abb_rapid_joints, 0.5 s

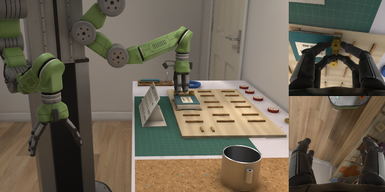R joints -10 -28 59 84 116 152 36, 405 -139 30, 0 0 -100, 0 100 0, 126, tips 18 -74 147, 18 74 147, -18 74 147, -18 -74 147. L joints 73 -44 85 70 123 144 30, 177 501 61, 0 0 -100, -93 36 0, 19, tips 19 15 146, 18 -20 147, -18 -8 143, -18 7 143. Torso joints 677. Base. Camera 1339 -315 490, -84 45 -31, 47 88 0
T_ROB_R: MoveAbsJ [-10.0,-28.4,58.6,84.3,116.4,152.2,36.4], vmax, fine, tool0;
T_ROB_R: g_MoveTo 126.1;
T_ROB_R: Set_thumb [18.4,-73.8,146.7];
T_ROB_R: Set_index [18.4,73.7,146.7];
T_ROB_R: Set_middle [-18.4,73.7,146.7];
T_ROB_R: Set_ring [-18.4,-73.7,146.7];
T_ROB_L: MoveAbsJ [72.5,-44.4,85.2,69.9,123.5,143.6,29.6], vmax, fine, tool0;
T_ROB_L: g_MoveTo 18.6;
T_ROB_L: Set_thumb [18.7,14.7,145.9];
T_ROB_L: Set_index [18.4,-19.9,146.8];
T_ROB_L: Set_middle [-18.4,-7.7,143.1];
T_ROB_L: Set_ring [-18.4,7.0,142.9];
Set_torso [677.0];
Set_base [0.0,0.0,0.0];

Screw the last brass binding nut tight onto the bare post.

T_ROB_R: MoveAbsJ [-10.0,-28.7,58.9,84.3,116.2,152.4,36.3], vmax, fine, tool0;
T_ROB_L: MoveAbsJ [69.9,-47.2,85.5,72.5,123.9,143.1,-31.1], vmax, fine, tool0;
T_ROB_L: g_MoveTo 3.7;
T_ROB_L: Set_thumb [18.6,8.5,143.5];
T_ROB_L: Set_index [18.4,-5.8,141.8];
T_ROB_L: Set_middle [-18.4,-7.4,142.6];
T_ROB_L: Set_ring [-18.4,6.6,142.4];
Set_base [-0.1,-0.1,0.0];
